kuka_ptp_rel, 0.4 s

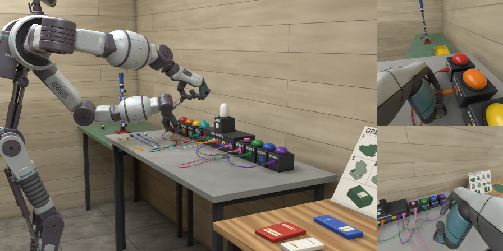R joints 79 98 -76 116 59 -41 85, 593 -566 305, 31 36 -88, 76 -65 1, 9, tips 24 37 133, 26 79 135, 9 54 93. L joints 47 -1 -27 70 -27 -96 126, 831 115 24, 47 -3 -88, 10 -99 9, 10, tips 25 -36 133, 26 -80 135, 9 -54 93. Torso joints 539. Base. Camera -360 -2345 553, 45 87 -17, 89 -46 -1

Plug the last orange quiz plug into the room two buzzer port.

R: PTP_REL {A1 0.01, A2 0.04, A3 0.00, A4 0.08, A5 -0.04, A6 -0.02, A7 0.05}
R: GRIP(9.0)
L: PTP_REL {A1 -0.10, A2 0.06, A3 0.02, A4 0.27, A5 -0.01, A6 -0.11, A7 -0.07}
L: GRIP(6.5)
L: SET_thumb({thumb_x -0.6, thumb_y -3.7, thumb_z 0.0})
L: SET_index({index_x 0.5, index_y 4.1, index_z 0.5})
